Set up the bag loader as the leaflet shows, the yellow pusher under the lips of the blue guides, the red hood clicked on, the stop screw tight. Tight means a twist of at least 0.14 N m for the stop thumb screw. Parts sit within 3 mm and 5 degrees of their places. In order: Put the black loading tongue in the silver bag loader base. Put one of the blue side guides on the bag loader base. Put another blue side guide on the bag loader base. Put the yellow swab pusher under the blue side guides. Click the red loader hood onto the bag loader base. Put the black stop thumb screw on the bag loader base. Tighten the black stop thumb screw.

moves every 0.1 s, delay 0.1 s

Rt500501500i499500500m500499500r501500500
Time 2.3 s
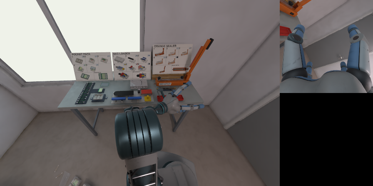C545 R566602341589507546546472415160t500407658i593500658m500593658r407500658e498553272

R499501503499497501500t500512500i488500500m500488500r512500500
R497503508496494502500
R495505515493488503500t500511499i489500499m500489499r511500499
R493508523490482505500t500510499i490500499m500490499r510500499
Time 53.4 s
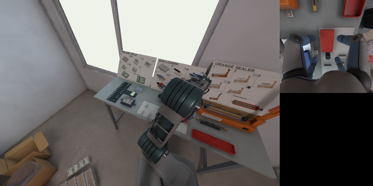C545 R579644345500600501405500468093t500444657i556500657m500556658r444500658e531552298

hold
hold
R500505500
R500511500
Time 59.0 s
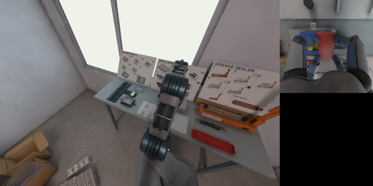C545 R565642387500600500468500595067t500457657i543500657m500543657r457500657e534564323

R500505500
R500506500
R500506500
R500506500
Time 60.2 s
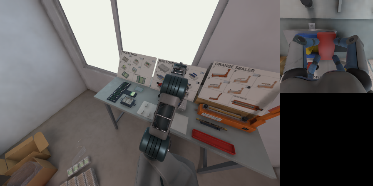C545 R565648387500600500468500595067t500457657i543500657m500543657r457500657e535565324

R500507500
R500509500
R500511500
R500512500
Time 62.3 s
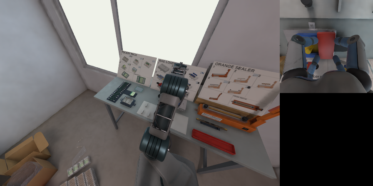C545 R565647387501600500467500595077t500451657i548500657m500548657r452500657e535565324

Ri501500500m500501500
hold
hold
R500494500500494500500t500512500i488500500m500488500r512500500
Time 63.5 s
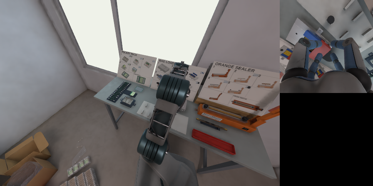C545 R559639372500600500409500541043t500469658i531500658m500531658r469500657e528557310

R501505464499462500500i499500500m500499500
R506507467500464500500
R509507471500468500500
R508506478499477500500
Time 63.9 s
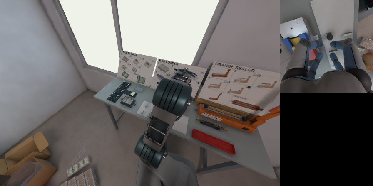C545 R560641357500600501401500487040t500471658i530500657m500530657r471500657e524553299

R506504486499485500500
R503502493499492500500
hold
hold
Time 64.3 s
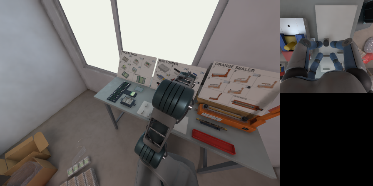C545 R562643351500600500405500468040t500471658i530500657m500530657r471500657e523552296

hold
R500505500
R500510500
R500516501
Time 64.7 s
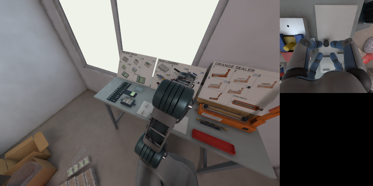C545 R562644352500600500405500468040t500471658i530500657m500529657r471500657e524552297

R500519500
R500519500
R500516500t500506500i495500500m500495500r505500500
R500513500
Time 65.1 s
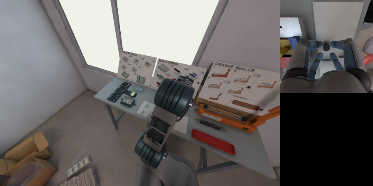C545 R562652352500600500405500468040t500471658i529500657m500529657r471500657e525553299

R500509500t500506499i495500500m500495500r505500500
R500505500t500506499i495500500m500495500r505500500
Rt500506500i495500500m500495500r505500500
Ri495500500m500495500r505500500
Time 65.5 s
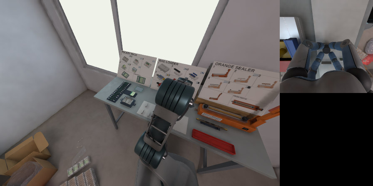C545 R562655352500600500405500468025t500479657i523500658m500523658r477500657e526554301

Rt500499500i495500500m500499500r505500500
Rt500502499i498500499m500497499r502500499
Rt500505498i494500497m500493497r506500497
Rt500509497i489500495m500488495r510500495
Rt500509496i487500494m500486494r512500494
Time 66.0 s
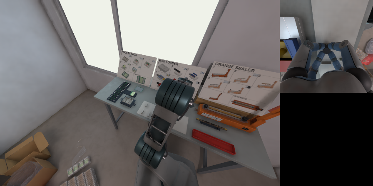C545 R562655352500600500405500468022t500480658i521500658m500522658r479500658e526554301

R500498500
R500491500m500487494
R501481501
R505469504
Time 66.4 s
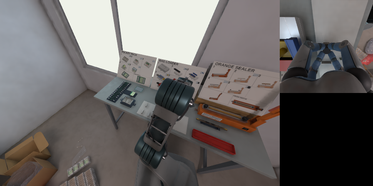C545 R562654352500600500405500468021t500482657i520500658m500521658r480500657e526554300

R513464510
R528475520
R541489530
R548498535e536518537
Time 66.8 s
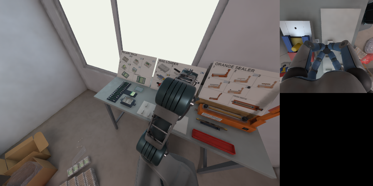C545 R568641356500600500405500468021t500482657i520500658m500521658r480500657e528553301

R548501534e537518535
R540505528e533515529
R533510523e527514523
R519514513
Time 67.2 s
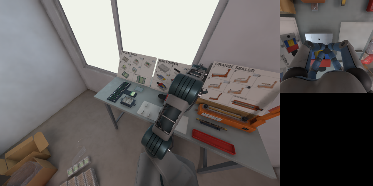C545 R587641370500600499405499468021t500482657i520500658m500521658r480500657e543560316

R507515505
R502509501
R501503500
hold
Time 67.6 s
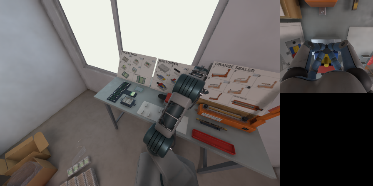C545 R592647374500600499405499468021t500482657i520500658m500521658r480500657e548563320

hold
hold
R500501500
R500503500
R500503500
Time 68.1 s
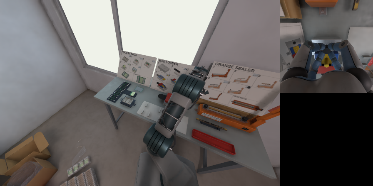C545 R592647374500600500405500468021t500482657i520500658m500521658r480500657e548563320

R500503500
R500504500
R500505500
R500505500
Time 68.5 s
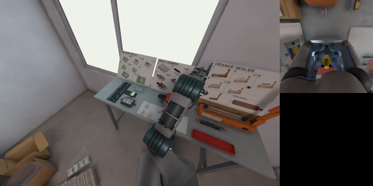C545 R592649374500600500405500468021t500482657i520500657m500521658r480500657e548564320

R500505500
hold
hold
R500501500500514500500
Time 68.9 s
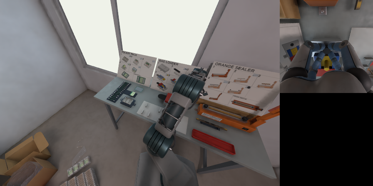C545 R592650374500600500405500468021t500481657i520500657m500521658r480500657e548564321

R500500499500530500500
R500500499500543500500
R499501499500552500500
R499501499500556500500e498504499
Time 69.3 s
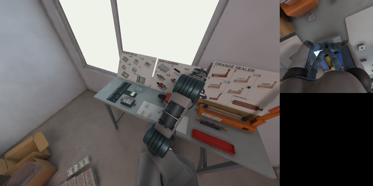C545 R592650373500600500401500516021t500481657i520500657m500521658r480500657e548564320

R499501500500556500500
R499500500500556500500
R499501500500556500500
R499501500500557500500
